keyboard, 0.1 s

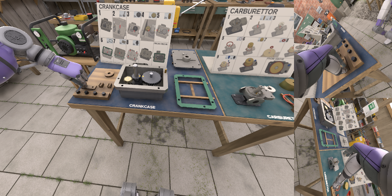R 413 110 109, 35 91 23, -54 0 84, 96, tips 15 -12 123, 21 106 124, 4 106 125, -13 107 122. L -305 325 350, 3 98 20, -100 2 9, 0, tips 15 -37 125, 16 -55 126, 6 -44 67, -10 -40 60. Base. Camera 352, 0 77 63, 100 0 0

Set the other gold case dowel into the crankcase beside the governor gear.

L> r6
